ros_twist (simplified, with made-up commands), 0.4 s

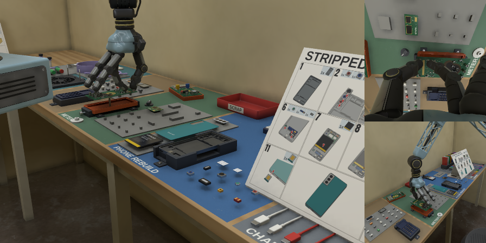R 667 125 86, 0 0 -100, -94 35 0, 8, tips 0 -18 176, 30 126 156, 0 14 179, -30 126 155. Camera -325 -747 390, 79 53 -32, 55 -83 -2

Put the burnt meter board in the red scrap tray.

twist: {linear: {x: 0.086, y: -0.212, z: 0.051}, angular: {x: 0.00, y: 0.00, z: -0.82}}
gripper: {position: 0.000}
thumb: {thumb_x: 0.000, thumb_y: 0.000, thumb_z: 0.000}
index: {index_x: 0.000, index_y: 0.000, index_z: 0.000}
middle: {middle_x: 0.000, middle_y: 0.000, middle_z: 0.000}
ring: {ring_x: 0.000, ring_y: 0.000, ring_z: 0.000}
